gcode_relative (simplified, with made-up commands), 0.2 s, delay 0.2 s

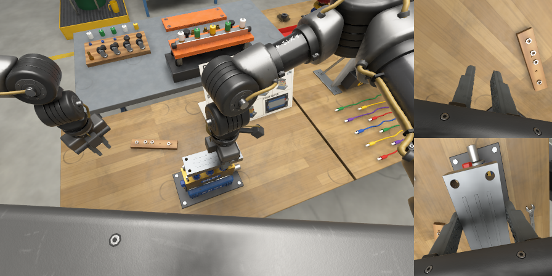R 362 -25 216, 1 0 -100, -94 -35 -1, 58. L 384 359 184, 0 0 -100, 80 -60 0, 23. Base. Head 3 60. Camera 117 4 751, 50 2 -87, 5 -100 0

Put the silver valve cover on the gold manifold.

T1 G91 G1 X-0.6 Y1.1 Z-3.4 A0.0 B0.0 C0.2 S47.8
